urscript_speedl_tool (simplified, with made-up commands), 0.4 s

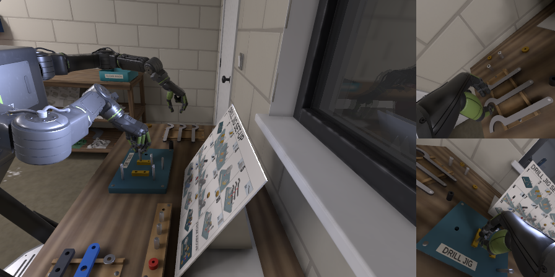R -225 398 722, 4 100 1, 100 -4 6, 3, tips 15 38 124, 24 54 126, 6 57 126, -10 42 57, -22 42 51. L -132 354 1056, 0 100 0, -100 0 -6, 26, tips 15 -26 124, 24 -67 126, 6 -68 126, -10 -40 66, -21 -39 60. Base. Camera 478, 2 43 90, 100 -6 0

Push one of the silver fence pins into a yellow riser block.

right: speedl(in_tool([0.000, 0.001, 0.012, 0.00, 0.00, 0.00]), a=5)
right: rq_move(254)
right: set_thumb([-0.004, 0.000, 0.002])
right: set_index([0.000, 0.000, 0.000])
right: set_middle([0.000, 0.000, 0.000])
right: set_ring([0.000, 0.000, 0.000])
right: set_little([0.000, 0.000, 0.000])
left: speedl(in_tool([0.000, 0.000, 0.000, 0.00, 0.00, 0.00]), a=5)
left: rq_move(185)
left: set_thumb([0.000, 0.000, 0.000])
left: set_index([0.000, 0.000, 0.000])
left: set_middle([0.000, 0.000, 0.000])
left: set_ring([0.000, 0.000, 0.000])
left: set_little([0.000, 0.000, 0.000])
set_base([0.000, 0.000, 0.000])
